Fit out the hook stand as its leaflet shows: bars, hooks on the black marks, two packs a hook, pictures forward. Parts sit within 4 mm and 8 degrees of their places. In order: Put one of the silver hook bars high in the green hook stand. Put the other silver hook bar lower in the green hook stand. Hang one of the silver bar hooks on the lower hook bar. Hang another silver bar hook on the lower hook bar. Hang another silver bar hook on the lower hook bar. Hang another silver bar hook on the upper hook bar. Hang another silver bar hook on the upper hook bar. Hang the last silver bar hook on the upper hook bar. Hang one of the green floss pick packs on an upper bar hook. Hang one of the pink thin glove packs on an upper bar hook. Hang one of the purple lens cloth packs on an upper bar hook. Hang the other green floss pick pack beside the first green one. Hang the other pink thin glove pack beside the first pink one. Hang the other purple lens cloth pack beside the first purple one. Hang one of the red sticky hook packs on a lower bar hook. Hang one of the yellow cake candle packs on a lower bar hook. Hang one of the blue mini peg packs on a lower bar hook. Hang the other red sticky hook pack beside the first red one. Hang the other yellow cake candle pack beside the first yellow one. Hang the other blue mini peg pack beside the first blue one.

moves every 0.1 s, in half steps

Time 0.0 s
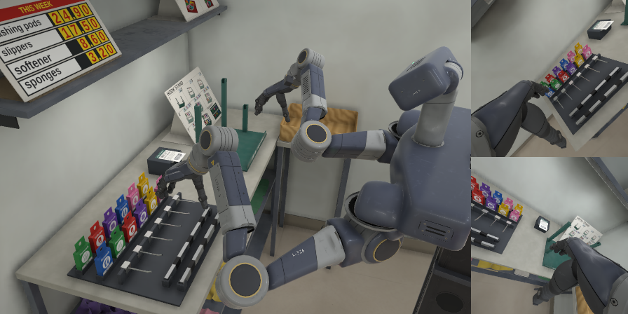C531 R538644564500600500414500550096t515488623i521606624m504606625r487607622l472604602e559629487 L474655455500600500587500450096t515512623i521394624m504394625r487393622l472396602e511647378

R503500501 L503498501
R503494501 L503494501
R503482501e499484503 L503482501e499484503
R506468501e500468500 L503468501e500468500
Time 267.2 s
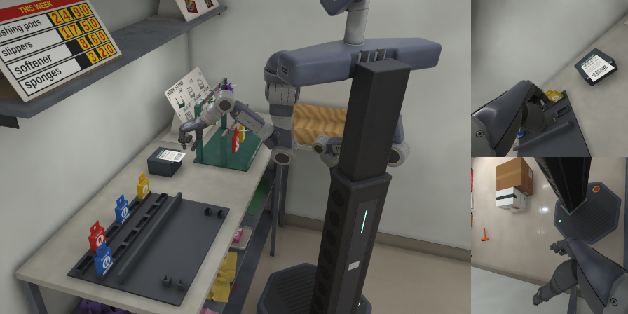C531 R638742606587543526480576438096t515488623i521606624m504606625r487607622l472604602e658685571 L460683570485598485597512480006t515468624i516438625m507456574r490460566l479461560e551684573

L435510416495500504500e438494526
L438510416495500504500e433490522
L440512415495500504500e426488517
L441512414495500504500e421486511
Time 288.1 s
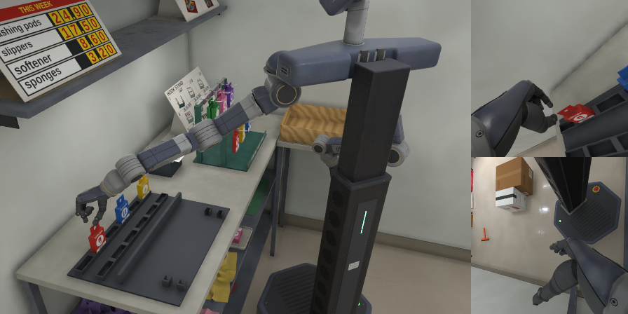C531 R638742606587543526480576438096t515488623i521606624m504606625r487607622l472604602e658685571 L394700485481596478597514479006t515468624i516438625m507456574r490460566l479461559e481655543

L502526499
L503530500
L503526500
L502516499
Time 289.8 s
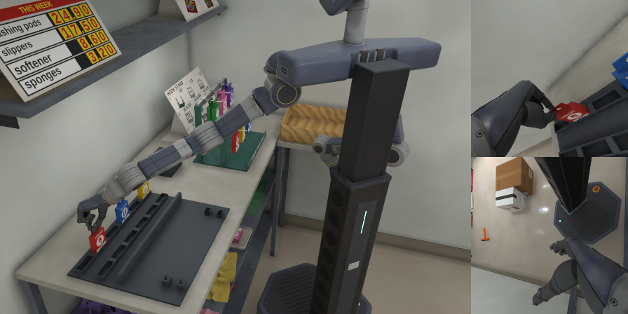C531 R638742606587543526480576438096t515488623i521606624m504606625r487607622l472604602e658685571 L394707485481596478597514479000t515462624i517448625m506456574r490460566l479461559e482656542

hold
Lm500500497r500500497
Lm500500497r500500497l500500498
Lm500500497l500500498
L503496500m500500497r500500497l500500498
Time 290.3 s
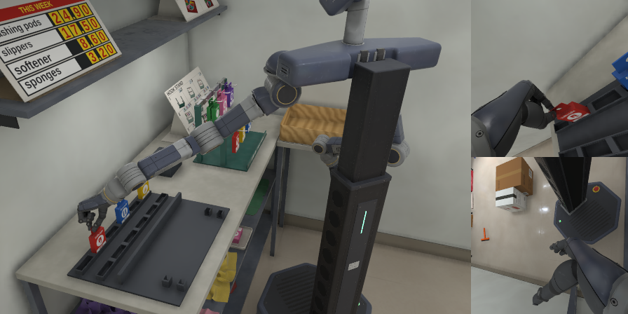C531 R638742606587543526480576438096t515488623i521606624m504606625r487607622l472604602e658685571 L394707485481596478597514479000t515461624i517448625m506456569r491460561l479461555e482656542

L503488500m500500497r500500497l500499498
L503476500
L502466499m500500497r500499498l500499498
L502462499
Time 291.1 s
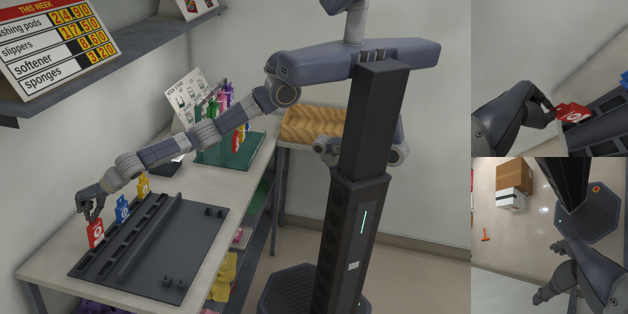C531 R638742606587543526480576438096t515488623i521606624m504606625r487607622l472604602e658685571 L394697485481596478597514479000t515461624i517448625m507455563r490459557l478459552e481654543

Lr500499499
hold
hold
hold
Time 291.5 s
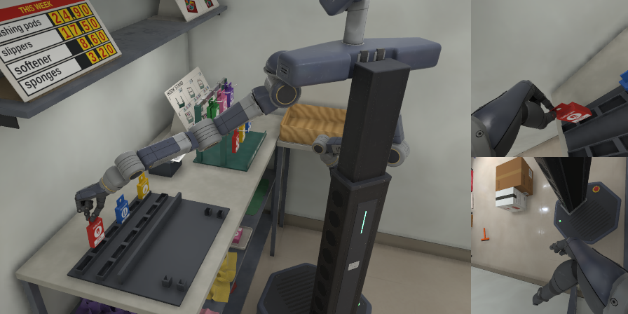C531 R638742606587543526480576438096t515488623i521606624m504606625r487607622l472604602e658685571 L394697485481596478597514479000t515461624i517448625m507455563r490458556l478458551e481654543

L503498497e493488504
Le485476510
Le482472513
Le482470513
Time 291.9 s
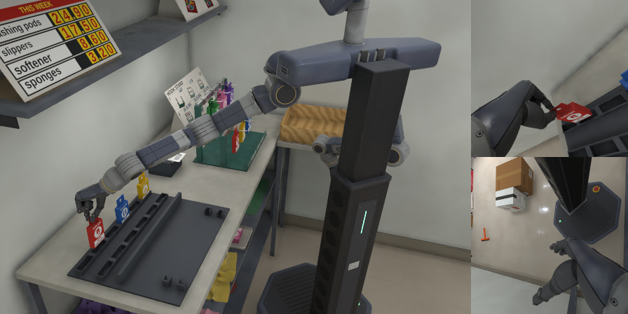C531 R638742606587543526480576438096t515488623i521606624m504606625r487607622l472604602e658685571 L394697485481596478597514479000t515461624i517448625m507455563r490458556l478458551e478650545

Le482468510
Le485470507
hold
hold
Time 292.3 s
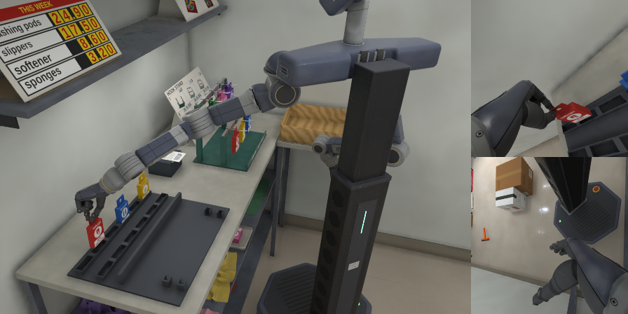C531 R638742606587543526480576438096t515488623i521606624m504606625r487607622l472604602e658685571 L394697485481596478597514479000t515461624i517448625m507455563r490458556l478458551e475645547

hold
L504482502
L507462505e492486509
L512440514e491478526
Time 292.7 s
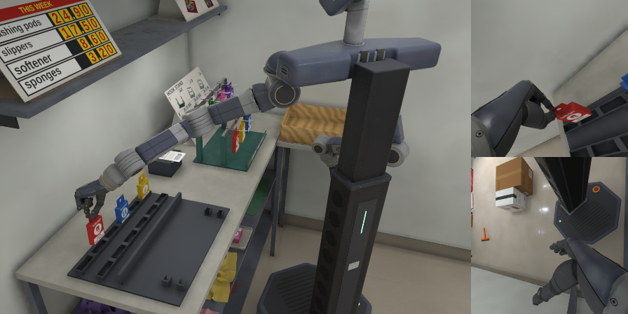C531 R638742606587543526480576438096t515488623i521606624m504606625r487607622l472604602e658685571 L394693485481596478597514479000t515461624i517448625m507455563r490458556l478458551e475643549

L519428529e493478542
L531426547e499482561
L541428562e505490571
L549440571e514498577
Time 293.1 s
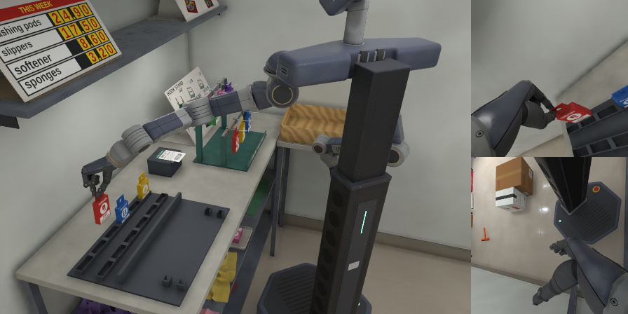C531 R638742606587543526480576438096t515488623i521606624m504606625r487607622l472604602e658685571 L399680493481596478597515479000t515461624i517449625m507455563r490458556l478458551e475640562

L553448576e521500579
L557458580e530502579
L558466582e537506579
L561474582502500499500e544508578
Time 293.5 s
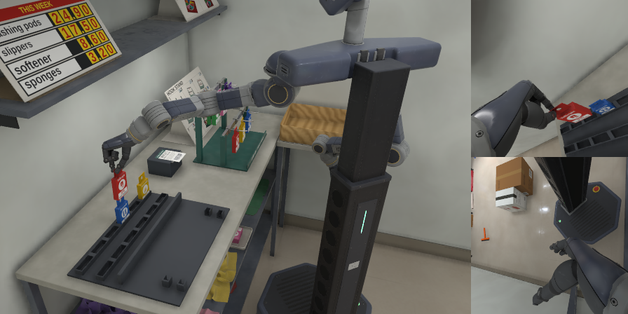C531 R638742606587543526481576438096t515488623i521606624m504606625r487607622l472604602e658685571 L412668513480595478597515479000t515461624i517449625m507455563r490458556l478458551e481641580

L564482582e551512574
L565486584e560514572
L566490583e569514573
L568496581e576516567
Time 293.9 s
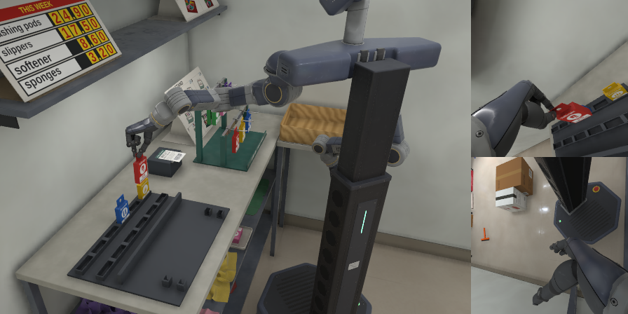C531 R638742606587543526480576438096t515488623i521606624m504606625r487607622l472604602e658685571 L426665532481596478597515479000t515461624i517449625m507455563r490458556l478458551e495644597

L569498580e584518560
L572502578e595520554
L574504576e605520548
L576508572e616518539
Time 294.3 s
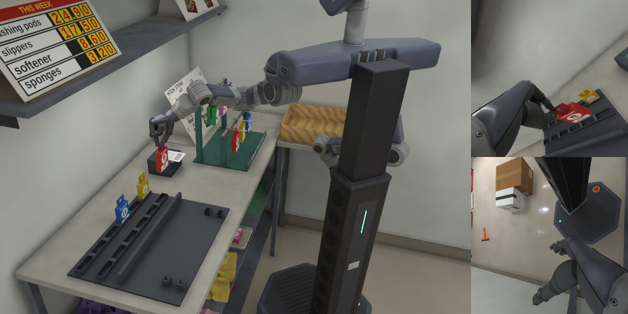C531 R638742606587543526481576438096t515488623i521606624m504606625r487607622l472604602e658685571 L441666550481596478597515479000t515461624i517449625m507455563r490458556l478458551e516648609

L576508572e627518530
L579508570e635516518
L580510568e642510504
L581508566e650504489
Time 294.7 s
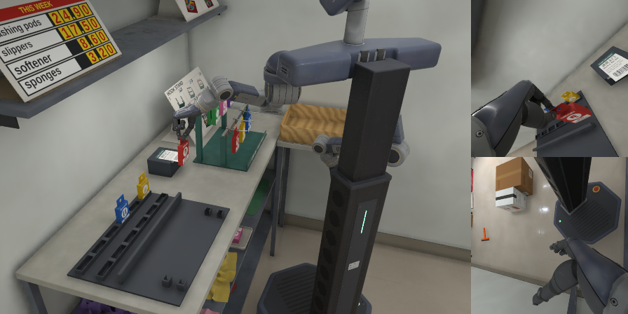C531 R638742606587543526480576438096t515488623i521606624m504606625r487607622l472604602e658685571 L459668566481596478597515479000t515461624i517449625m507455563r490458556l478458551e547652613

L582508564e653496471
L584506563e653488456
L585504562e649480438
L585502562e637474424
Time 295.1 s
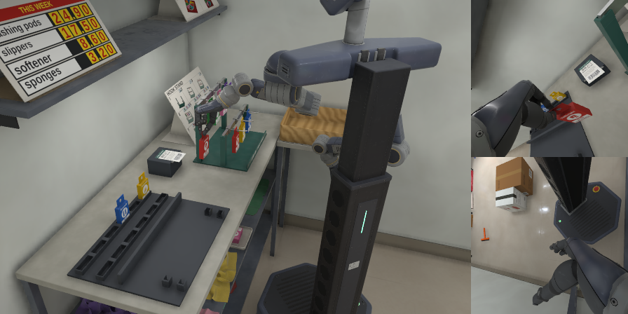C531 R638742606587543526480576438096t515488623i521606624m504606625r487607622l472604602e658685571 L477669580481596478597514479000t515461624i517449625m507455563r490458556l478458551e581650603

L585502562t501492497i501506498r500499499e622472412
L585500562
L584498563
L582498564
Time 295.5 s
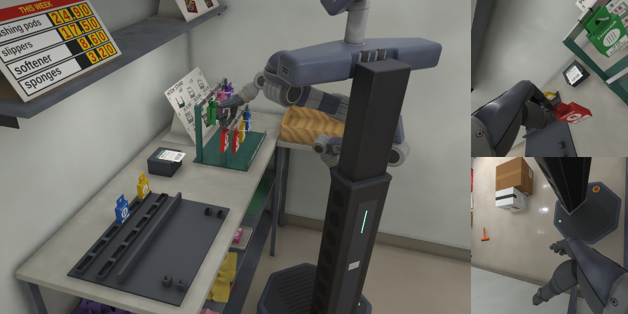C531 R639742606587543526480576438096t515488623i521606624m504606625r487607622l472604602e658685571 L496669594481596478597514479000t515460624i517448625m507455563r490457556l478458551e604645582

L582500564
L579502567
L576504569e517492465
L573512572
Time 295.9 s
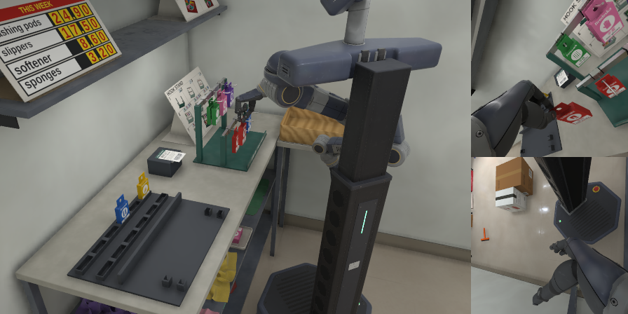C531 R639742606587543526480576438096t515488623i521606624m504606625r487607622l472604602e658685571 L514670609481596478597515479000t515460624i517448625m507455563r490457556l478458551e610644569

L566522573
L549540571
L528556565
L507568549e484520518
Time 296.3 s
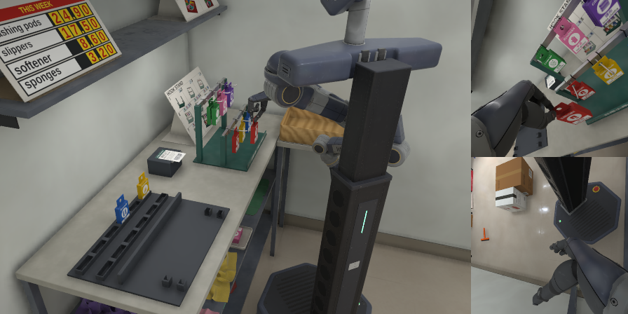C531 R639742607586543526480576438096t515488623i521606624m504606625r487607622l472604602e658685571 L526678625481596477597514479000t515460624i517448626m507455563r490457556l478458551e608647570

L491570533e483520517
L486558517e485520510
L485540507
L491520502
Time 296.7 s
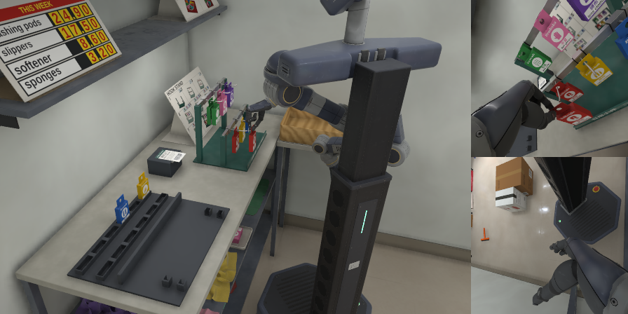C531 R639742607586543526480576438096t515488623i521606624m504606625r487607622l472604602e658685571 L523691631481596477597514479000t515460624i517448626m507455563r490457556l478458551e604651573

hold
hold
hold
hold
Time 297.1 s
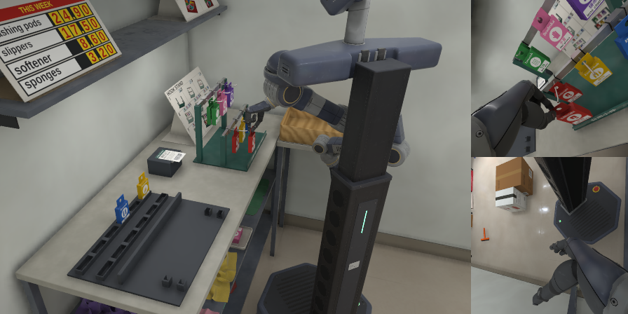C531 R639742606586543526480576438096t515488623i521606624m504606625r487607622l472604602e658685571 L523692631481596478597514479000t515460624i517448626m507455563r490457556l478458551e604652573

L499498496
L498498494
hold
hold
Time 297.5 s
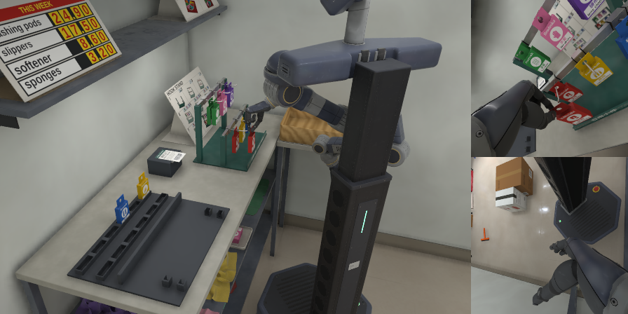C531 R639742607587543526480576438096t515488623i521606624m504606625r487607622l472604602e658685571 L523692631482596478597514479000t515460624i517448626m507455563r490457556l478458551e604652573

hold
L493502498504500502500
L487504500508502504500
L486504499507502505500
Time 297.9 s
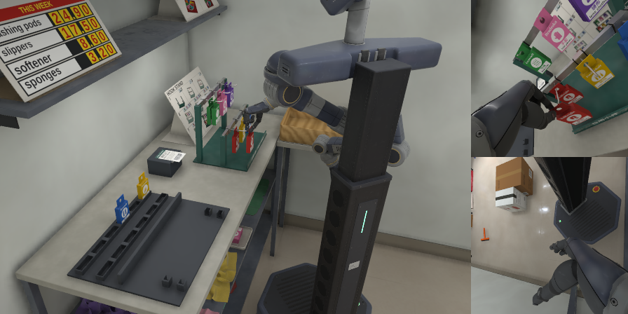C531 R639742607586543526480576438096t515488623i521606624m504606625r487607622l472604602e658685571 L521693631480596481596516479000t515460624i517448626m507455563r490457556l478458551e604653572

L489502499504500502500
L487502500503500500500
L484502503
L480504504
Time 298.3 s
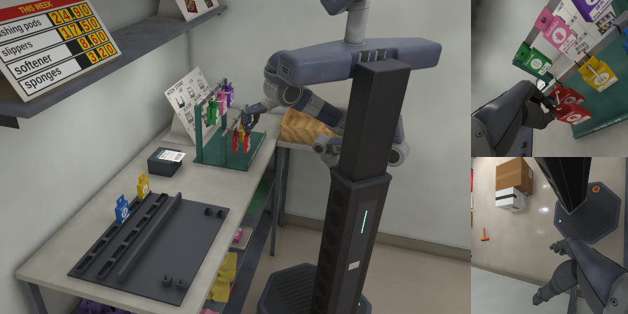C531 R639742607586543526480576438096t515488623i521606624m504606625r487607622l472604602e658685571 L518693632479596482596517479000t515460624i517448626m507455563r490457556l478458551e602654572

L478506505
L471504506
L470502507
L475502505502502499500
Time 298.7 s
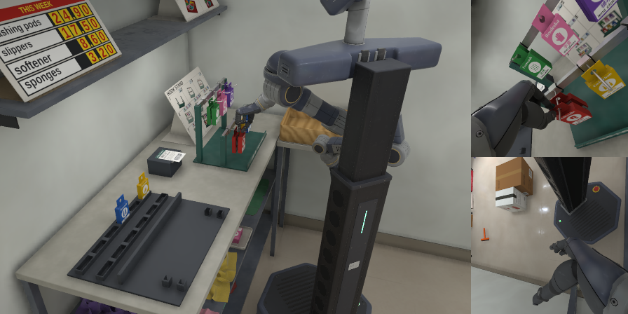C531 R639742607586543526480576438096t515488623i521606624m504606625r487607622l472604602e658685571 L512695634479596482596517479000t515460624i517448626m507455563r490457556l478458551e600655577

L484504503500504497500e497494515
hold
L497500497
hold
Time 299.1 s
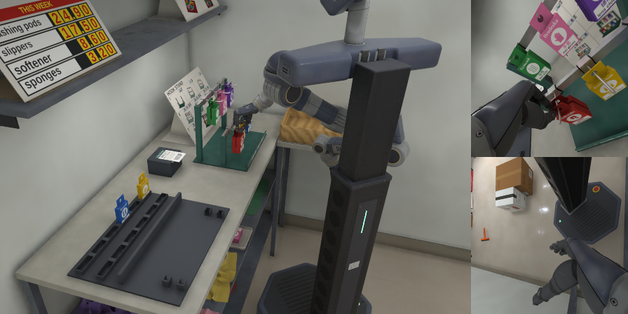C531 R639742607586543526480576438096t515488623i521606624m504606625r487607622l472604602e658685571 L510695634480596483596516477000t515460624i517448626m507455563r490457556l478458551e599655579

hold
Lt501495498i501506498
Lt500498499i500502499
L500492497t500501500i500499500
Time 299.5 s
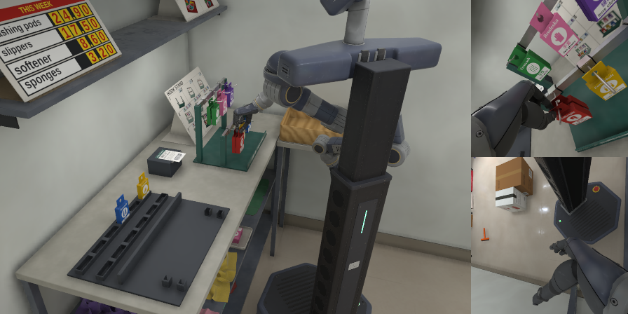C531 R639742607587543526480576438096t515488623i521606624m504606625r487607622l472604602e658685571 L510695634480596483596516478000t515461624i516448625m507455563r490457556l478458551e599655579

L500484497t500502500i500497500
L500476497t500502500
L499474498
L496476495i499497500m500500502r500501502l500501501
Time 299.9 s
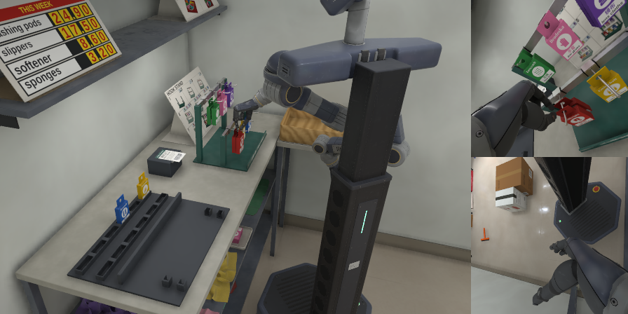C531 R639742606586543526480576438096t515488623i521606624m504606625r487607622l472604602e658685571 L510690634480596483596516477000t515463624i517445625m507455563r490457556l478458551e600653580

L491478489t500503500i499493500m500501505r500502504
L478480474t500505501i499493500m500503506l501502505
L463484458m500500505r500501506l500501504e499492508
L444486442m500499504l500501503
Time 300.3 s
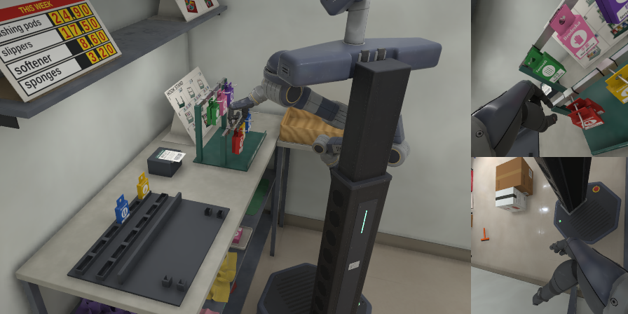C531 R639742607586543526480576438096t515488623i521606624m504606625r487607622l472604602e658685571 L504686628480597483596516477005t515468624i516438625m507456569r490459562l478460556e600651581

L432488434m500499504r500500504l500500502
L425488429m500500502
L424490431m499500502r500500502l501500502e471502540
L422492432m499500502r500500502
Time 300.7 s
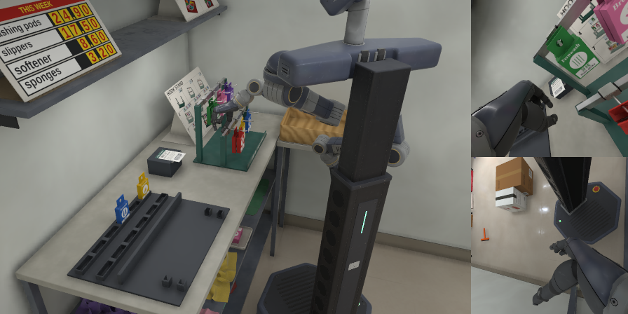C531 R638742607587543526480576438096t515488623i521606624m504606625r487607622l472604602e658685571 L487684613481597483596515478006t515468625i516438625m506456572r490459565l479461558e595652588

L422496432m500500502l500500502
L419500434
L419504437l500500501
L419508440500500500500
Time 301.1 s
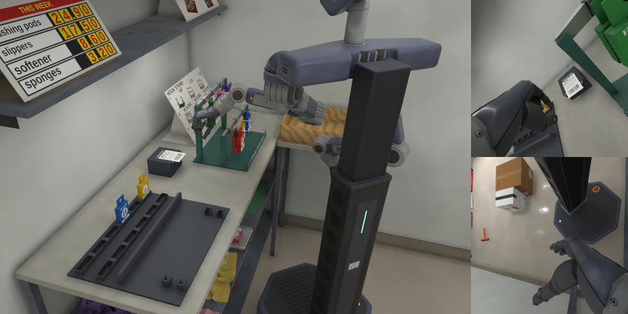C531 R639742606587543526480576438096t515488623i521606624m504606625r487607622l472604602e658685571 L469684599481597483596515478006t515468625i516438625m507456574r490459566l478461559e581657598

L417514441
L416518443e406528521
L417520444e407524513
L419522443e406524503
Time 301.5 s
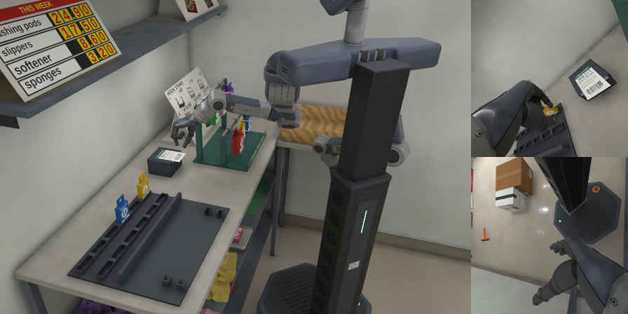C531 R638742606587543526480576438096t515488623i521606624m504606625r487607622l472604602e658685571 L450689586481597483596515478006t515468625i516438625m507456574r490459566l478461559e559663603

L422524440e405522496
L423524439507500499500e401516491
L423524436513500497500e396508488
L424524433515498496500e391498484
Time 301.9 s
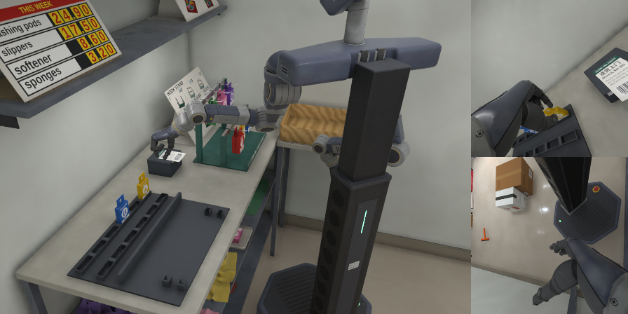C531 R638742606587543526480576438096t515488623i521606624m504606625r487607622l472604602e658685571 L432694573483598488597514479006t515468625i516438625m507456574r490459566l478461559e536666602

L426522434518498493500e388490479
L433518439519498495500e396486472
L443516444517498496500e412484469
L457512458512500498500e434486474
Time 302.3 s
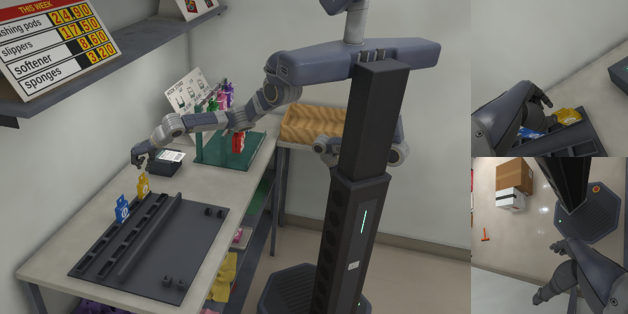C531 R638742606587543526480576438096t515488623i521606624m504606625r487607622l472604602e658685571 L418699560488599501598512482006t515468625i516438625m507456574r490459566l478461559e513663596

L473508471507500499500
L490502488
L500500497
L503498500
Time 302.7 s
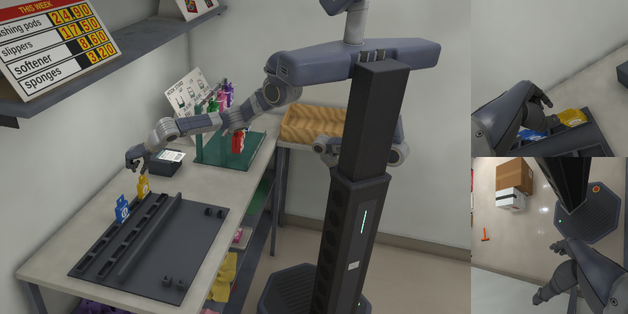C531 R638742606587543526480576438096t515488623i521606624m504606625r487607622l472604602e658685571 L415700557488599503598512482006t515468625i516438625m507456574r490459566l478461559e507662593

hold
hold
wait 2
L506498501
hold
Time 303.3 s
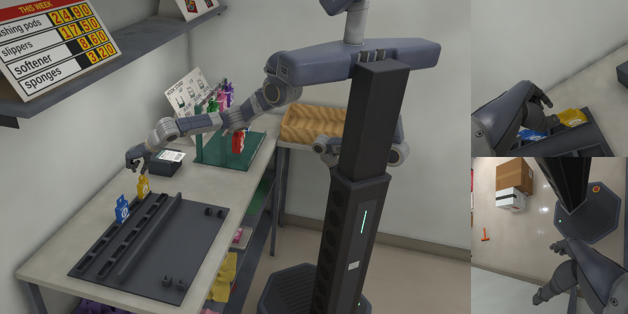C531 R638742606587543526480576438096t515488623i521606624m504606625r487607622l472604602e658685571 L415700557488599503598512482006t515468625i516438625m507456574r490459566l478461559e508662593

hold
hold
L502512499
L504524499
